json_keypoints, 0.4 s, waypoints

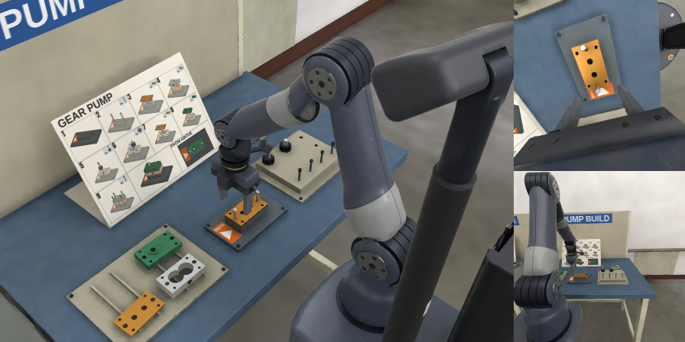R 455 19 104, 0 0 -100, -100 -3 0, 66. Base. Camera -222 700 1081, 49 -55 -67, -74 -68 2
{"arm": {"points": [454.8, 19.2, 223.6, 497.9, 20.4, 103.6, 411.5, 17.8, 103.7]}, "base": [0.0, 0.0, 0.000]}

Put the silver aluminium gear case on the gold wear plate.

{"arm": {"points": [438.0, 176.2, 224.2, 484.2, 177.9, 104.1, 391.5, 175.0, 104.3]}, "base": [0.1, 0.2, 0.000]}
